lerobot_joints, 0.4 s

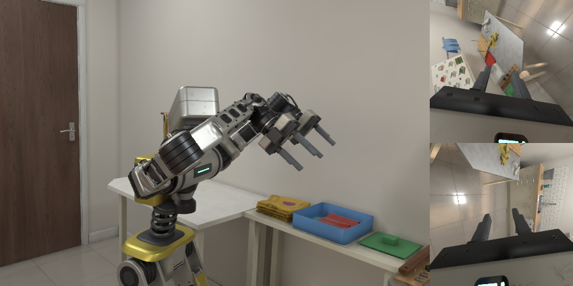R joints 120 34 -77 109 73 -96 -18, 483 -109 457, 79 -1 -61, 61 -1 79, 46. L joints 139 33 -100 107 84 -80 -16, 487 101 457, 78 0 -62, -62 1 -78, 45. Torso joints 399. Base. Camera 742 -1093 649, -47 87 -16, 88 48 4
{"right_j1.pos": 120.2, "right_j2.pos": 34.4, "right_j3.pos": -77.4, "right_j4.pos": 108.7, "right_j5.pos": 72.8, "right_j6.pos": -95.8, "right_j7.pos": -18.2, "right_grip.pos": 42, "left_j1.pos": 138.5, "left_j2.pos": 33.3, "left_j3.pos": -99.7, "left_j4.pos": 107.0, "left_j5.pos": 84.1, "left_j6.pos": -80.0, "left_j7.pos": -15.9, "left_grip.pos": 41, "t1.pos": 398.9, "forward.pos": 0.0, "left.pos": 0.0, "turn_left.pos": 0.0}

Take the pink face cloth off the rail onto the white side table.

{"right_j1.pos": 120.2, "right_j2.pos": 34.1, "right_j3.pos": -77.5, "right_j4.pos": 108.4, "right_j5.pos": 72.7, "right_j6.pos": -95.8, "right_j7.pos": -18.3, "right_grip.pos": 42, "left_j1.pos": 138.5, "left_j2.pos": 33.4, "left_j3.pos": -99.7, "left_j4.pos": 107.1, "left_j5.pos": 84.0, "left_j6.pos": -79.9, "left_j7.pos": -16.0, "left_grip.pos": 41, "t1.pos": 398.9, "forward.pos": -53.4, "left.pos": 4.9, "turn_left.pos": -10.3}
